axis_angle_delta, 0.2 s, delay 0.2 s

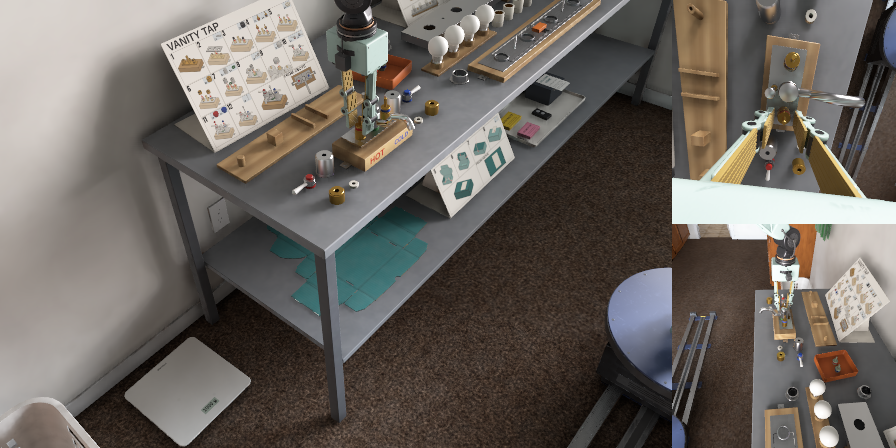R 846 492 907, 0 0 -100, -100 0 0, 38. Base. Camera -37 1519 1842, 50 -52 -69, -75 -66 -5

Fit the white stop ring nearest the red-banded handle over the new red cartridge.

position: 0.0 0.0 1.7
base: 0.0 0.0 0.0
